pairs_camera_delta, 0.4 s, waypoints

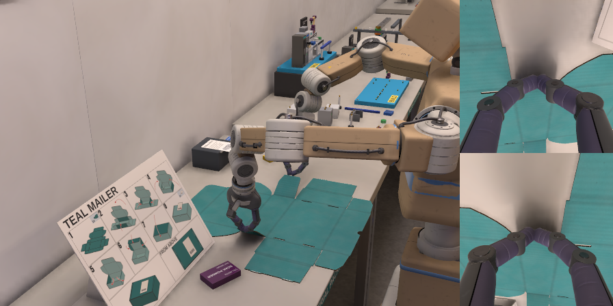R 207 61 1835, -18 96 23, 88 26 -40, 0, tips 0 -9 146, 0 3 146. L 40 203 1524, 3 77 64, -92 -23 33, 0, tips 0 6 145, 0 -3 146. Base. Camera 1662, -3 -92 -40

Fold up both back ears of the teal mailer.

R: position x=-26 y=+9 z=-60 rotation rx=-2.2 ry=-1.2 rz=-0.1 thumb thumb_x=+0 thumb_y=+26 thumb_z=-15 index index_x=+0 index_y=-33 index_z=-24 | L: position x=+30 y=-39 z=+45 rotation rx=+1.8 ry=+1.3 rz=-0.9 thumb thumb_x=+0 thumb_y=-24 thumb_z=-15 index index_x=+0 index_y=+34 index_z=-24 | base forward=+0 left=+0 turn_left=-0.1
